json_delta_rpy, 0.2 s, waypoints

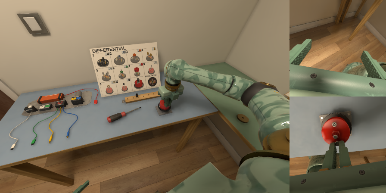R 448 -317 881, 1 0 -100, -10 -100 -1, 8. L 290 135 698, 45 -73 -52, -82 -57 9, 110. Base. Camera 160 -36 1322, 63 -32 -71, -45 -89 0

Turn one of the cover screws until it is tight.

{"right": {"position": {"x": 3.4, "y": 4.9, "z": -0.4}, "rotation": {"roll": 0.2, "pitch": 0.1, "yaw": -52.2}, "grip": 0.12}, "left": {"position": {"x": 0.1, "y": 0.1, "z": 0.0}}, "base": {"forward": 0.1, "left": 0.0, "turn_left": 0.0}}
